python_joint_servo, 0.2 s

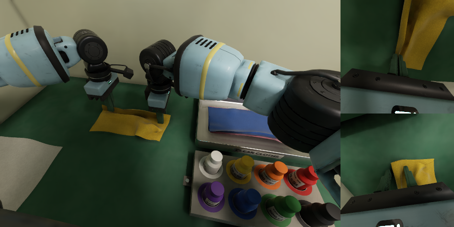R joints 125 -9 -95 58 -86 87 -23, 549 100 13, -1 0 -100, -100 0 1, 35. L joints 124 48 -91 93 93 -92 -45, 548 284 24, -7 1 -100, -100 0 7, 2. Torso joints 299. Base. Head 10 48. Camera 224 14 398, 66 12 -74, 17 -98 0
right.servo_j([2.184, -0.156, -1.650, 1.020, -1.499, 1.516, -0.397])
right.gripper.move(0.035)
left.servo_j([2.172, 0.841, -1.591, 1.631, 1.623, -1.610, -0.779])
left.gripper.move(0.002)
torso.move(0.299)
base.move(0.000, 0.000, 0.000)
head.move(0.175, 0.839)

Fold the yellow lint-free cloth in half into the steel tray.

right.servo_j([2.179, -0.160, -1.653, 1.009, -1.501, 1.512, -0.404])
right.gripper.move(0.029)
left.servo_j([2.171, 0.840, -1.591, 1.628, 1.622, -1.609, -0.781])
left.gripper.move(0.000)
head.move(0.173, 0.839)
